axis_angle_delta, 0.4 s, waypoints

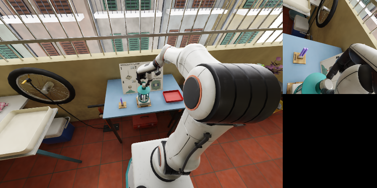R 554 43 1112, 2 -1 -100, 54 84 0, 13, tips 22 43 176, 22 90 177, 10 64 89, -15 61 80, -31 60 72. Base. Head -9 49. Camera 18 145 1615, 65 -10 -75, -15 -99 0

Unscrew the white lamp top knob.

position: 0.2 0.0 -0.2; rotation: 0.00 0.03 1.00 42.8; gripper: 0.0; thumb: -0.1 1.1 -0.3; index: 0.1 -1.0 -0.3; middle: 0.0 -0.1 0.1; ring: 0.0 0.0 0.0; little: 0.1 0.0 0.0
base: 0.0 0.0 0.0
head: -0.1 0.0
